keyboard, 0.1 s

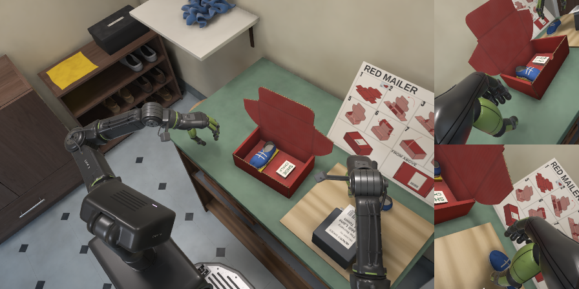R 247 903 498, 6 100 5, 25 -7 97, 70, tips 15 4 124, 21 89 126, 4 89 125, -12 90 122, -28 92 108. L -183 908 709, 28 96 -7, -93 25 -27, 32, tips 15 -23 125, 21 -70 125, 4 -70 125, -12 -71 121, -27 -73 109. Base. Camera 1025, -14 79 60, 99 17 0

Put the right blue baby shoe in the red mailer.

R> d9 f1 k1 e4 z2 middle 0 1 0
